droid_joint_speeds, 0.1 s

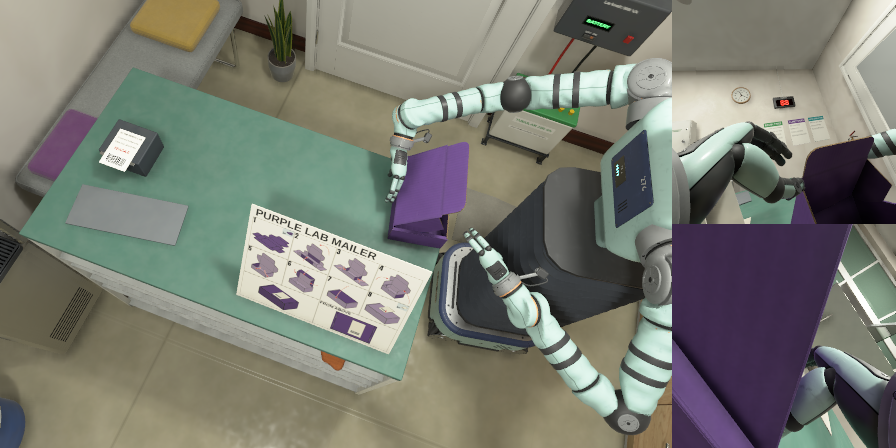R joints 57 19 -38 45 120 -74 -68, 575 -27 926, 16 31 -94, -8 95 30, 81, tips 13 -11 103, 17 89 104, 3 90 105. L joints -4 53 -17 133 37 -3 43, 381 151 1090, 43 -80 -43, -67 4 -74, 27, tips 12 -19 104, 18 -59 105, 3 -59 105. Torso joints 334. Base. Camera 714 607 2101, -1 -39 -92, -98 -17 8

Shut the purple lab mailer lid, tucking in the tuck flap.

[0.00, 0.00, 0.00, 0.00, 0.00, 0.00, 0.00, 0.00, 0.000, 0.000, 0.000, 0.000, 0.000, 0.000, 0.000, 0.000, 0.000, 0.26, -1.09, -0.10, 0.21, -0.27, -1.02, 0.00, 0.66, 0.000, 0.000, 0.000, 0.000, 0.000, 0.000, 0.000, 0.000, 0.000, 0.000, 0.000, 0.000, 0.00]
